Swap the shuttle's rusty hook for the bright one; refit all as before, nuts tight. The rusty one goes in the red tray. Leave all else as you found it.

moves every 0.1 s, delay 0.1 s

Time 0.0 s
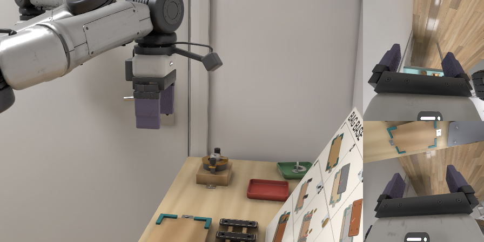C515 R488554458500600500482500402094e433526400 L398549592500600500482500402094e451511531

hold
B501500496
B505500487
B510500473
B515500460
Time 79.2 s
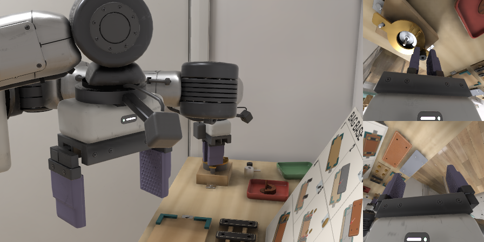C515 R483555370500600500428500431094e405527355 L519605546500600500535500406019e512543467

L500499505
L489500500
L486500496
L491500496
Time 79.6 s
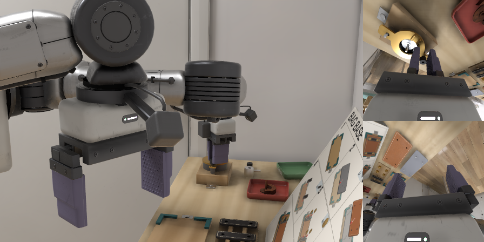C515 R483554370500600500428500431094e405527355 L519604547501600500535500406019e512543467

L497500497
hold
L501500499
hold
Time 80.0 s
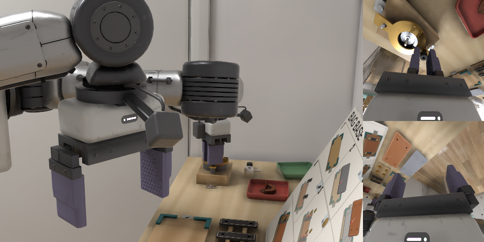C515 R483554370500600500428500431094e405527355 L517604546500600500535500406019e511542466

hold
L500500500500500500482
hold
hold
hold
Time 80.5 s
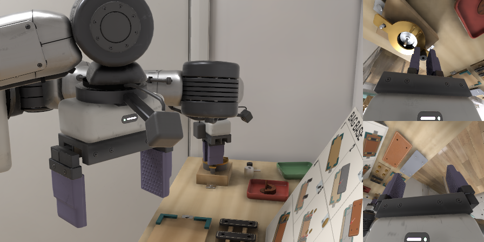C515 R483554370500600500428500431094e405527355 L517604546500600500535500406015e511542466

hold
hold
L500500500500506500500
L500500500500520500500
L500500500500532500500
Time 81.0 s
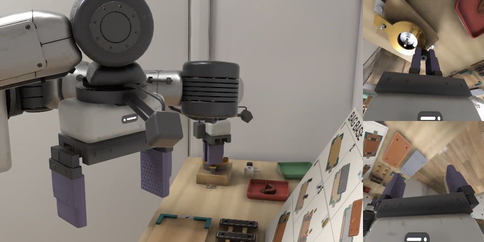C515 R483554370500600500428500431094e405527355 L517604546500600500529500404015e511543466

L500500500500537500500
L500500500500538500500
L500500500500538500500
L500500500500538500500
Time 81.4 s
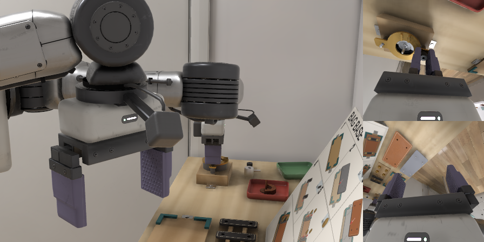C515 R483554370500600500428500431094e405527355 L517604546500600500477500403015e511543466

L500500500500538500500
L500500500500533500500
L500500500500518500500
L500500500500506500500
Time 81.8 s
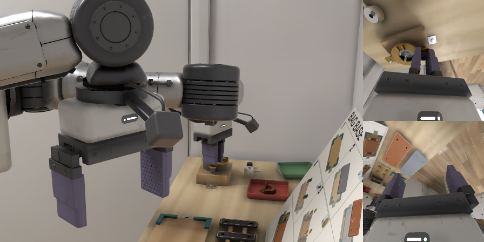C515 R483554370500600500428500431094e405527355 L517604546500600500434500425015e512544466

hold
hold
L500500500500501500511
hold
hold
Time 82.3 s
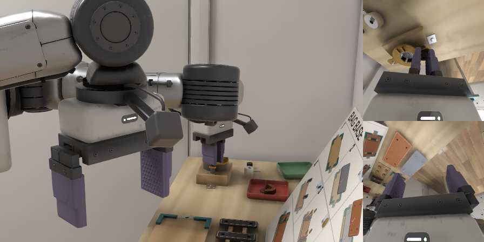C515 R483554370500600500428500431094e405527355 L517604546500600500433500426015e512544466

hold
hold
hold
L500497500
L501488501500499500500
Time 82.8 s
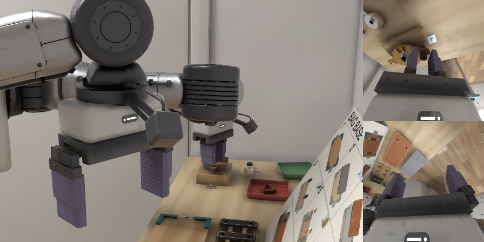C515 R483554370500600500428500431094e405527355 L517604546500600500432500426026e512544466

L505480504500497500500
L512479511500493500500
L518485519500489500500
L525496526500486500500
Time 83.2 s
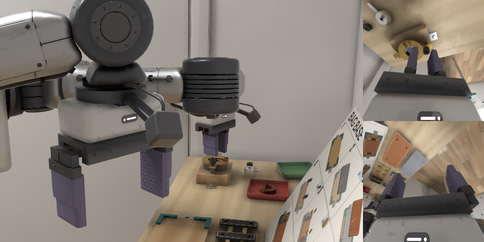C515 R483554370500600500428500431094e405527355 L521597549500600500438500422026e513540470

L529505530500483500500
L531509532500482500500
L532510532500481500500
L531512532500481500500
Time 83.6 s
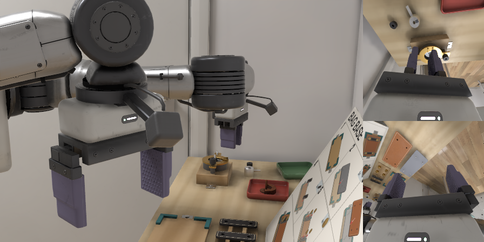C515 R483554370500600500428500431094e405527355 L533599562500600499459499409026e517543485

L528516528501484499500
L521524521501488499500
L514529513500492499500
L507525506500496499500
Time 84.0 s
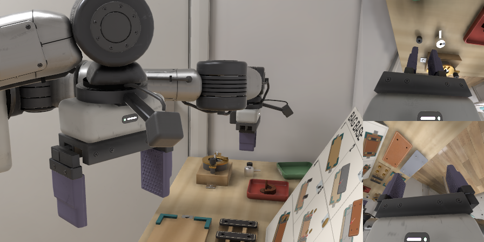C515 R483554370500600500428500431094e405527355 L543607573500600500479500402026e518548497

L502516502
L500508500
L500502500500500500500
hold
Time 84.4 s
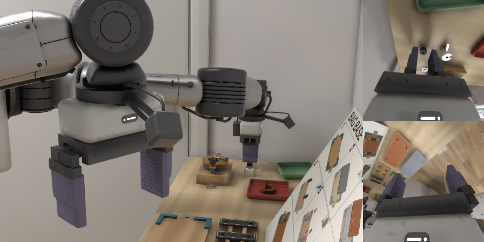C515 R483554370500600500428500431094e405527355 L544613574500600500481500402026e518550498

hold
hold
L500506500
L500511500
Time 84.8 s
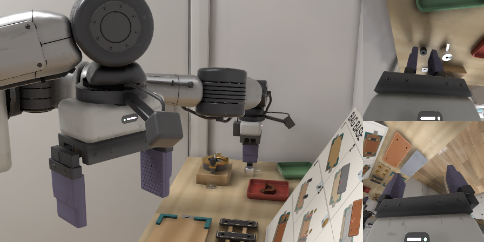C515 R483554370500600500428500431094e405527355 L544613574500600500481500402026e518551498

L500512500
L500510500
hold
L500502500
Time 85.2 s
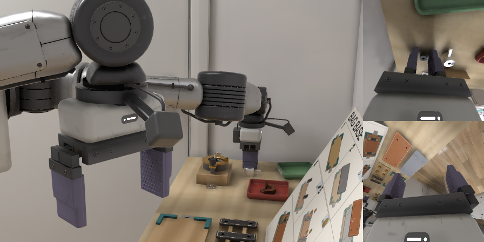C515 R483554370500600500428500431094e405527355 L544617574500600500481500402026e518552498

hold
hold
L500500500500500500474
hold
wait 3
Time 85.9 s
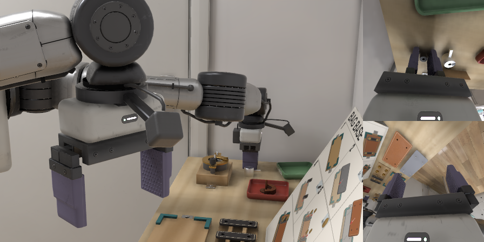C515 R483554370500600500428500431094e405527355 L544617574500600500481500402015e518553498

hold
L500498500
L499492500500499500500
L497484499500498500500
